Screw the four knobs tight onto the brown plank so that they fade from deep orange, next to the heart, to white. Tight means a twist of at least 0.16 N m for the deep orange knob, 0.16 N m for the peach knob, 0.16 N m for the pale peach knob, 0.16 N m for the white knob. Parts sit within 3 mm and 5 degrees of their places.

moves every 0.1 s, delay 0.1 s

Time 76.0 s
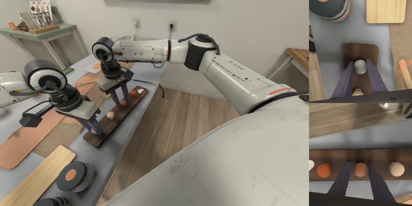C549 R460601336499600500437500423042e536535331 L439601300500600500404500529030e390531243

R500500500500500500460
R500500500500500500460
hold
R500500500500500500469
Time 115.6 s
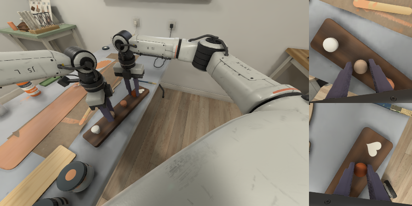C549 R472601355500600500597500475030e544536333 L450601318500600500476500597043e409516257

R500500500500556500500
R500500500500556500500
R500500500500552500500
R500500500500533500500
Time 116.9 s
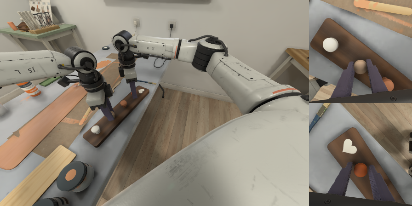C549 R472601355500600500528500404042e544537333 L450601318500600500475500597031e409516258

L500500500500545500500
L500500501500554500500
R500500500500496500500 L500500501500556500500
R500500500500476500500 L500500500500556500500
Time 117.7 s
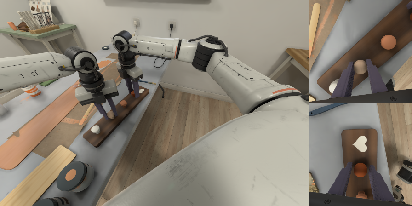C549 R472601355500600500581500442042e544537333 L450601319500600500595500531031e408522258

R500500500500444500500 L500500500500557499500
R500500500500444500500 L500500500500556499500
R500500500500444500500 L500501500500556500500e500501500
R500500500500444500500 L500501500500556500500
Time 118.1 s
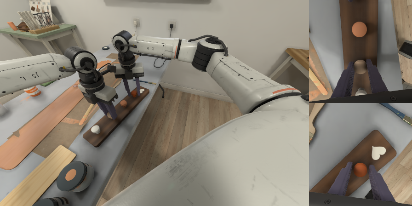C549 R472601355500600500598500522042e544537333 L450601319500600500586500449031e407525258

R500500500500444500500 L500500500500556499500
R500500500500444500500 L500500500500556499500
R500500501500443500500 L500501500500557500500
R500500500500443500500 L500501500500556500500
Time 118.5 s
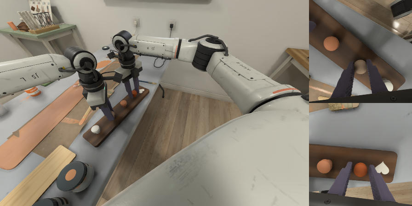C549 R472601355500600500548500588042e544536333 L450601319500600500518500402031e406526258

R500500500500444500500 L500501500500556500500
R500500500500444500500 L500501500500556500500
R500500500500444500500 L500501500500556500500
R500500500500444500500 L500501500500557500500
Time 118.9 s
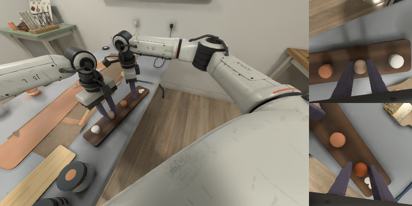C549 R472601355500600500465500594042e544536333 L450601319500600500438500421031e406528258

R500500500500444500500 L500501500500557500500
R500500500500444499500 L500501500500556500500
R500500500500444499500 L500501500500552500500
R500500500500444500500 L500501500500533500500
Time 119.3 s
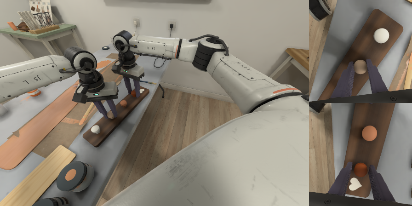C549 R472601355500600500407500536042e544536333 L450601319500600500400500494031e406530258

R500500500500444500500
R500500500500444499500
R500500500500448499500 L500501500500500500500
R500500500500467500500
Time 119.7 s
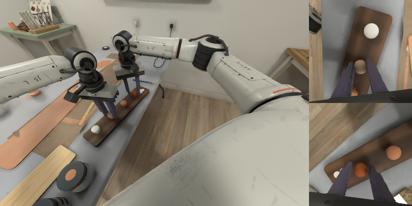C549 R472601355500600500411500455042e544536333 L450601319500600500401500513031e406530258

R500500501500488500500
hold
hold
R500500500500500500460 L500501500500500500512
R500500500500500500460
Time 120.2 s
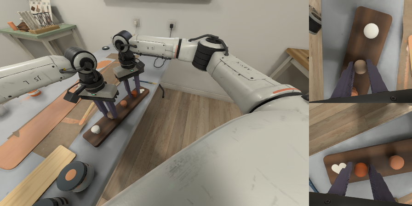C549 R472601355500600500422500438042e544536333 L450601319500600500401500513031e406530258

R500500500500500500460
R500500500500501500469
R500500500500504500500
R500500500500524500500
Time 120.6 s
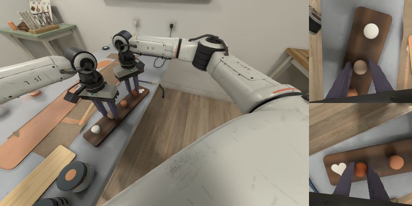C549 R472601355500600500421500438030e544536333 L450601319500600500401500513043e406530258

R500500500500545500500
R500500500500554500500e501497500
R500500500500556500500 L500499500500496500500
R499500500500556500500 L500500500500476500500
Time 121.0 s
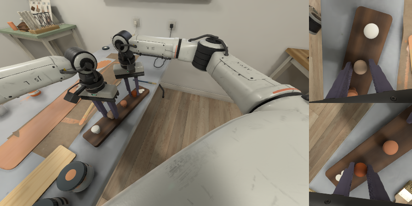C549 R472601355500600500401500489030e544536333 L450601319500600500401500513043e406530258

R499500500500556500500 L500500500500455500500e501494500
R500500500500556501500 L500500500500446500500
R500500499500556501500 L500500500500444500500
R500500500500557500500 L500500500500444500500
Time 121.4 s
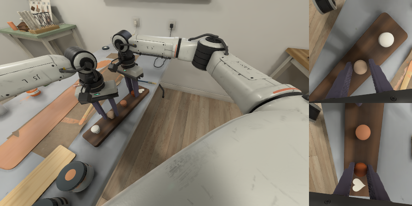C549 R472601355500600500426500567030e544536333 L450601319500600500409500459043e406528258

R499500500500557500500 L500500500500444500500
R499500500501556500500 L500500500500444500500
R500500500501556500500 L500500500500444499500
R500500500500556500500 L500499500500444500500
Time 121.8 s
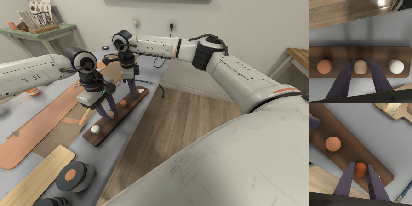C549 R472601355500600500502500600030e544536333 L450601319500600500471500404043e406527258

R500501500500556500500 L500499500500444500500
R500501500501556500500e502497500 L500500500500444500500
R500501500500556500500 L500501500500443500500
R500501500500557500500 L500500500500443500500
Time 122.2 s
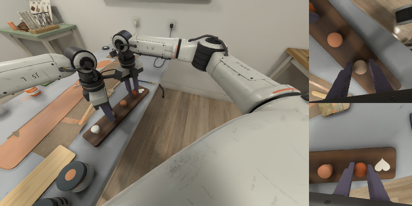C549 R472601355500600500576500565030e544536333 L450601319500600500552500415043e407526258

R500501500500557500500 L500500500500444500500e501492499
R500501500500556500500 L500500500500444500500
R500501500500556500500 L501500500500444500500
R500501500500556500500 L500500500500444500500
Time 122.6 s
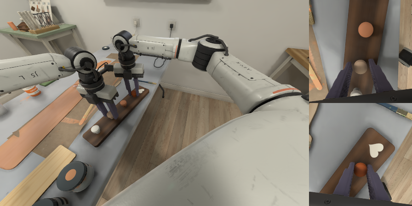C549 R472601355500600500599500485030e544536333 L450601319500600500599500484043e407523258

R501501500500556500500 L500500500500444500500
R501501500500556500500 L500500500500444500500
R500501500500553500500 L500500500500444500500
R500501500500533500500 L500500500500444500500
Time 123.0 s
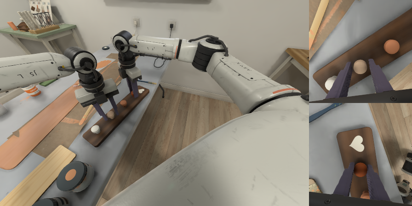C549 R472601355500600500555500416030e544537333 L450601319500600500578500563043e408521258

R500501500500512500500 L500500500499444500500
L500500500499444500500
L500500500500448500500e504490500
L500500500500467500500
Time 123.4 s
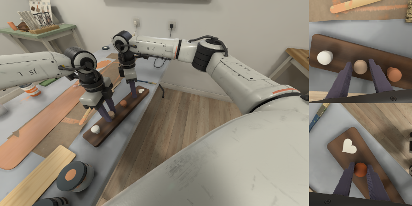C549 R472601355500600500528500404030e544537333 L450601319500600500504500600043e409519258

hold
hold
hold
R500501500500500500512 L500500500500500500460
L500500500500500500460
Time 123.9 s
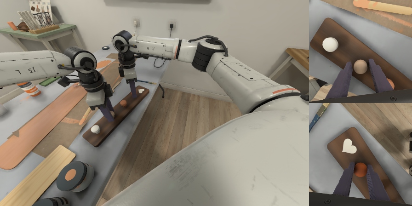C549 R472601355500600500528500404030e544537333 L450601319501600500475500597043e409517258

L500500500500500500460
L500500500500500500469
hold
hold
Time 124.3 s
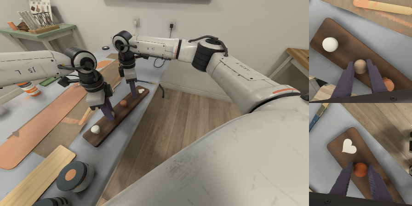C549 R472601355500600500527500404042e544537333 L450601319501600500475500597031e409517258

L500500500500504500500
L500500500500524500500
L499500500500545500500
L499500500500554500500
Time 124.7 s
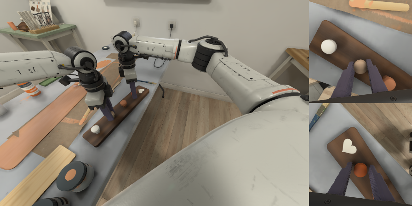C549 R472602355500600500528500404042e544537333 L450601319500600500490500600031e409517258

R500499500500496500500 L499500500500555500500
R500499500500476500500 L500500500501556500500
R500500500500455500500 L500500499501557500500
R500500500500446500500 L500500500500556500500
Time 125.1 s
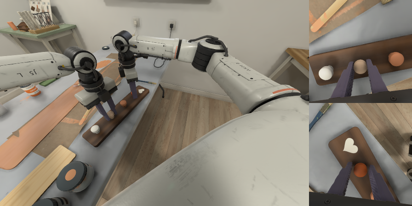C549 R472601355500600500542500409042e544537333 L450601319500600500567500575031e408521258

R500500500500444500500 L500500500500556500500
R500500500500444500500 L500500500500556500500
R500500500500444500500 L500500500500556500500
R500500500500443500500 L500500500500557499500
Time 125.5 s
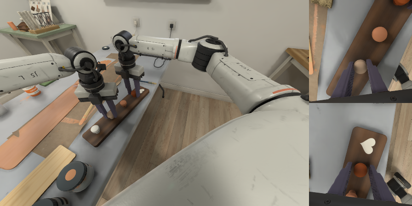C549 R472601355500600500595500470042e544537333 L450601318500600500600500499031e407523258

R500500500500443500500 L500500500500557499500e499502500
R500500500500444500500 L500500500500556500500
R500500500500444500500 L500500500500556500500
R500501500500444500500 L500500500500556499500
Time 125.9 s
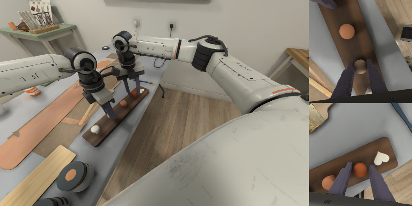C549 R472602355500600500586500552042e544537333 L450601319500600500565500424031e407525258

R500500500500444500500 L500500500500556499500
R500500500500444500500 L500500500500556500500
R500500500500444500500 L500500500500556500500
R500500500500444500500 L500500500500557500500
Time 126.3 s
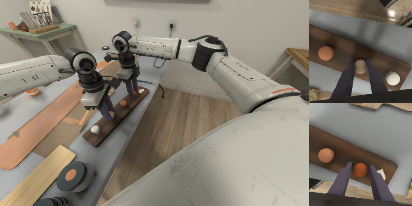C549 R472602355500600500518500598042e544537333 L450601319500600500487500401031e406527258

R500500500500444500500 L500500500500557500500
R500500500500444500500 L501500500500556500500
R500500500500444500500 L501500501500556500500
R500500500500444500500 L501500500500556500500
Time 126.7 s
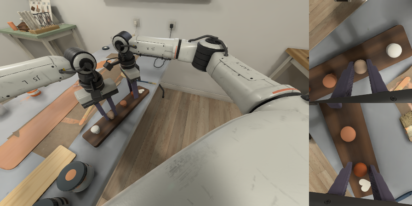C549 R472602355500600500438500578042e544537333 L450602319500600500417500445031e406529258

R500500500500444500500 L501500500500552500500
R500500500500443500500 L500500500500533500500
R500500500500443499500 L500500500500512500500
R500500500500444499500
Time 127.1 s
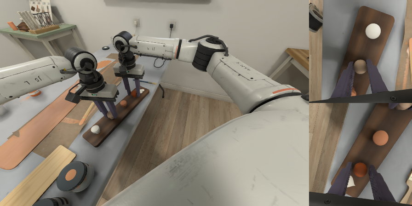C549 R472602355499600500400499505042e544537333 L450602319500600500401500511031e406530258

R500500500500448500500
R500500500500468500500
R500500500500489500500
R500500500500498500500
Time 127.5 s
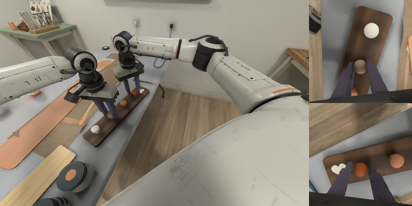C549 R472602355500600500420500440042e544537333 L450602319500600500401500513031e406530258

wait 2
R500500500500500500460 L500500500500500500512
R500500500500500500460
R500500500500500500460
hold
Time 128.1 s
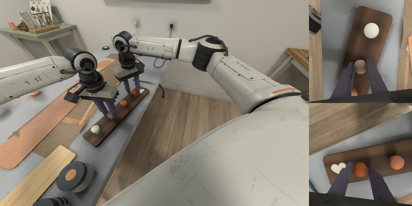C549 R472602355500600500422500438042e544537333 L450602319500600500401500513031e406530258

R500500500500500500469
hold
R500500500500504500500
R500500500500524500500
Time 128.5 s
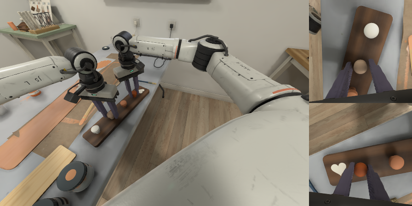C549 R472602355500600500422500438030e544537333 L450602319500600500401500513043e406530258

R501500500500545500500e500496501
R501500500500554500500 Le500498500
R501500500500556500500 L500500500500496500500
R500500500500556500500 L500500500500477500500
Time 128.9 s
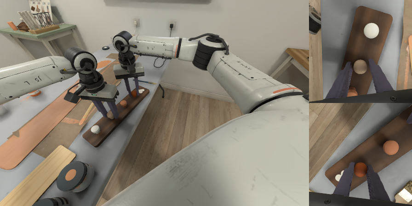C549 R472602355500600500401500489030e544536333 L450602319500600500401500513043e406530258

R500500500500556500500 L500501500500456500500
R500500499500557500500 L500500500500446500500
R500500499500557500500 L500500500500444500500e501494500
R500500499500556500500 L500500500500443500500
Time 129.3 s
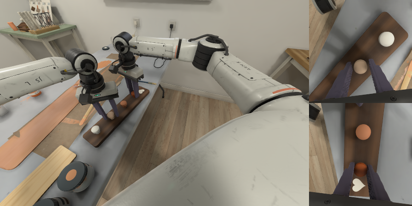C549 R472602355500600500426500568030e544536333 L450602319500600500409500459043e406530258

R500500500500556500500 L500499500500443500500
R500500500500556500500 L500500499500444500500
R500500500500556500500 L500500500500444500500
R500500500500556500500 L500500500500444499500
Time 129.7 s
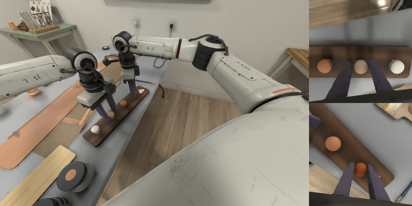C549 R472602354500600500502500600030e544536333 L450602319500600500471500404043e406527258

R500500500500557500500 L500500500500444500500
R500500500500557500500 L500500500500444500500
R499500500501556500500 L500500500500444500500
R499500500501556500500 L500500500500444500500e501492499
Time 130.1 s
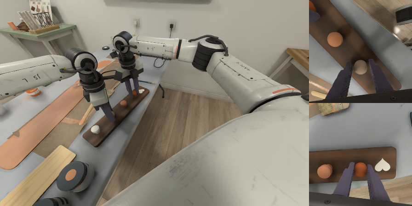C549 R472602354500600499576500565030e544537333 L450602319500600500552500415043e407526258

R499500500500556500500 L500500500500444500500
R500500500500556500500 L500500500500444500500
R500500500500556500500 L500500500500444500500
R500500500500557500500 L500500500500444500500
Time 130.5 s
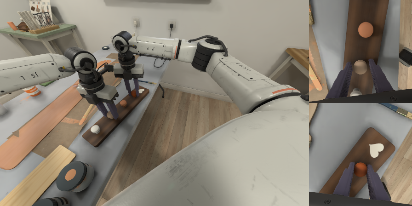C549 R472602354500600500599500486030e544537333 L450601319500600500599500483043e407524258

R500500500500557500500 L500500500500444500500
R500500500500556500500e501497500 L500500500500443500500
R500500500500552500500 L500499500500443500500
R500500500500533500500 L500500500500444500500
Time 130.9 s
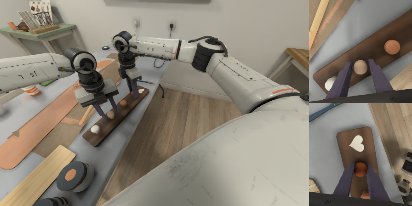C549 R472602354500600500554500416030e544537333 L450602319501600500578499563043e407522258

L501500500499444500500
L500500500499444500500
L499500500500448500500
L500500499500468500500
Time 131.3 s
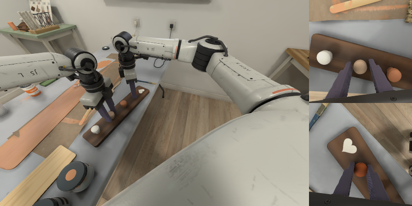C549 R472602354500600500528500404030e544537333 L450602319500600500504500600043e408519258

L500500500500488500500
hold
hold
R500500500500500500512 L500500500500501500460
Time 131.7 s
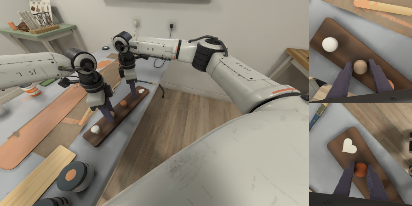C549 R472602354500600500528500404030e544537333 L450602319501600500474500597043e409518258

L500500500500501500460
L500500500500500500460
hold
L500500500500500500464
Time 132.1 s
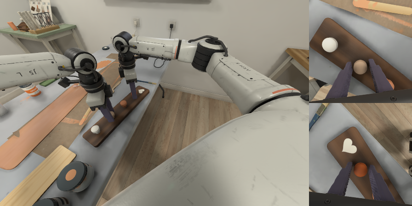C549 R472602354500600500528500404042e544537333 L450602319501600500475500597037e409518258

hold
L500500500500504500500
L500500500500524500500
L500500500500545500500
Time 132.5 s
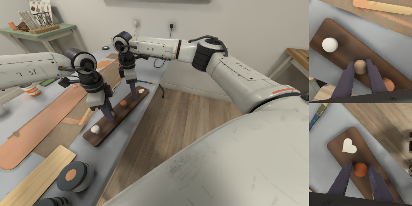C549 R472602354500600500528500404042e544537333 L450602319501600500477500597030e409518258

L500500500500554500500e499503500
R500500500500496500500 L500500500500556500500
R500500500500477500500 L500500500500556500500
R500500500500456500500 L500500500500556500500
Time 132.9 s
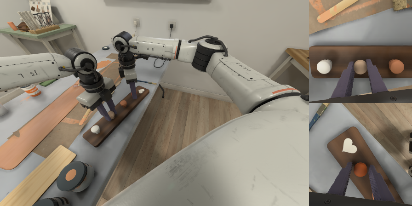C549 R472602354500600500530500405042e544537333 L450602319500600500550500587030e408520258

R500500500500446500500 L500500500501556500500
R500500500500444500500 L500500499501556500500
R500500500500443500500 L500500499500557500500
R500500500501444500500 L500500500500557500500
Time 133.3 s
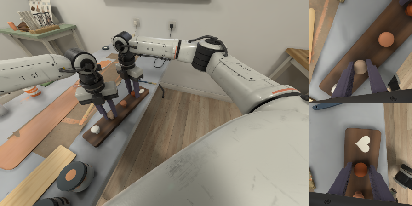C549 R472602354500600499587500450042e544537332 L450602319500600500598500521030e407523258

R500500500501444500500 L500500500500556500500
R500500500500444500500 L500500500500556500500
R501500500500444500500 L500500500500556500500
R500500500500444500500 L500500500500556500500
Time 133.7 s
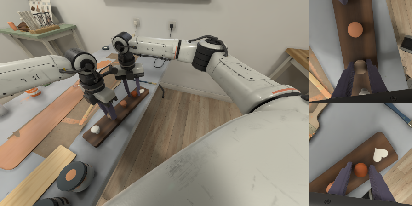C549 R472602354500600500595500532042e544537333 L450602319500600500580500440030e406526258

R500500500500444500500 L500500500500556500500
R500500500500444500500 L500500500500556500500
R500500500500444500500 L500500500500557500500
R500500500500443500500 L500500500500557500500
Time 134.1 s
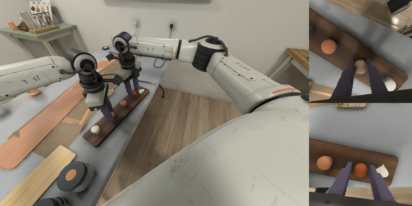C549 R472602354500600500538500592042e544537333 L450602319500600500508500400030e406528258

R500500500500443500500 L500500500500556500500e501500501
R501500500500444499500 L500500500500556500500
R501500500500444499500 L500500500500556500500
R500500500500444500500 L500500500500556500500
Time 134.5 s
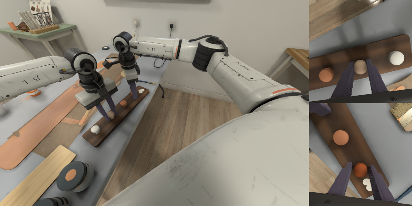C549 R472602354500600500456500590042e544537333 L450602319500600500430500428030e406528258

R500500500500444500500 L500500500500556500500
R500500500500444500500 L500500500500553500500
R500500500500444500500 L500500500500533500500
R500500500500444500500 L500500500500512500500
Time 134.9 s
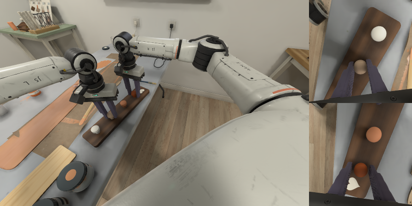C549 R472602354500600500403500526042e544537333 L450602319500600500400500503030e406530258

R500500500500444499500
R500500500500448499500
R500500500500467500500
R500500500500488500500
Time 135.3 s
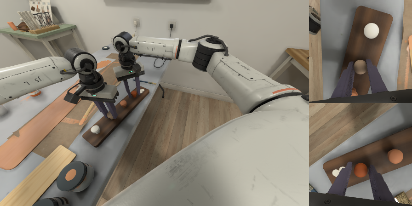C549 R472602354500600500415500447042e544537333 L450602319500600500401500514030e406530258

hold
hold
R500499500500501500460 L500500500500499500512
R500499500500500500460
